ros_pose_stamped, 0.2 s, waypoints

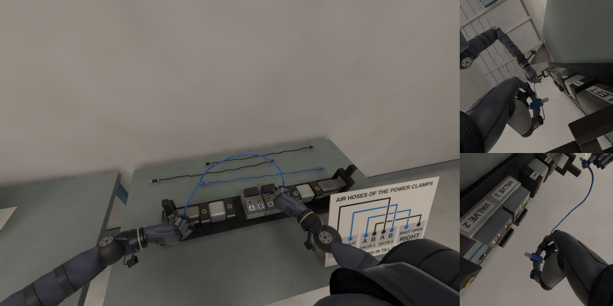R 427 -321 178, 89 -42 -16, 42 91 -3, 3, tips 15 34 106, 18 58 108, 6 45 63, -10 43 56, -22 41 51. L 415 50 183, 73 -64 -22, 66 75 -2, 2, tips 17 -34 106, 19 -57 108, 6 -45 63, -10 -43 57, -22 -41 51. Base. Camera 128 -22 746, 68 -19 -71, -27 -96 0
right_pose: {position: {x: 0.4272, y: -0.3213, z: 0.1778}, orientation: {x: 0.155, y: 0.746, z: -0.148, w: 0.631}}
right_gripper: {position: 0.0025}
right_thumb: {thumb_x: 0.0149, thumb_y: 0.0337, thumb_z: 0.1064}
right_index: {index_x: 0.0184, index_y: 0.0576, index_z: 0.1076}
right_middle: {middle_x: 0.0063, middle_y: 0.0447, middle_z: 0.0630}
right_ring: {ring_x: -0.0098, ring_y: 0.0426, ring_z: 0.0560}
right_little: {little_x: -0.0216, little_y: 0.0414, little_z: 0.0510}
left_pose: {position: {x: 0.4145, y: 0.0504, z: 0.1832}, orientation: {x: 0.269, y: 0.733, z: -0.225, w: 0.582}}
left_gripper: {position: 0.0016}
left_thumb: {thumb_x: 0.0167, thumb_y: -0.0343, thumb_z: 0.1056}
left_index: {index_x: 0.0192, index_y: -0.0572, index_z: 0.1083}
left_middle: {middle_x: 0.0064, middle_y: -0.0446, middle_z: 0.0631}
left_ring: {ring_x: -0.0097, ring_y: -0.0428, ring_z: 0.0566}
left_little: {little_x: -0.0220, little_y: -0.0412, little_z: 0.0513}
base: {forward: 0.0000, left: 0.0000, turn_left: 0.000}

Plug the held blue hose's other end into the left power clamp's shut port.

right_pose: {position: {x: 0.4382, y: -0.3265, z: 0.1738}, orientation: {x: 0.180, y: 0.736, z: -0.154, w: 0.634}}
right_gripper: {position: 0.0000}
right_thumb: {thumb_x: 0.0172, thumb_y: 0.0494, thumb_z: 0.0976}
right_index: {index_x: 0.0218, index_y: 0.0411, index_z: 0.0968}
right_middle: {middle_x: 0.0063, middle_y: 0.0448, middle_z: 0.0636}
right_ring: {ring_x: -0.0100, ring_y: 0.0420, ring_z: 0.0565}
right_little: {little_x: -0.0213, little_y: 0.0414, little_z: 0.0510}
left_pose: {position: {x: 0.4438, y: -0.0305, z: 0.1732}, orientation: {x: 0.162, y: 0.736, z: -0.172, w: 0.635}}
left_gripper: {position: 0.0002}
left_thumb: {thumb_x: 0.0194, thumb_y: -0.0499, thumb_z: 0.0975}
left_index: {index_x: 0.0217, index_y: -0.0405, index_z: 0.0978}
left_middle: {middle_x: 0.0064, middle_y: -0.0447, middle_z: 0.0644}
left_ring: {ring_x: -0.0098, ring_y: -0.0429, ring_z: 0.0565}
left_little: {little_x: -0.0217, little_y: -0.0412, little_z: 0.0512}
base: {forward: 0.0002, left: 0.0000, turn_left: 0.000}
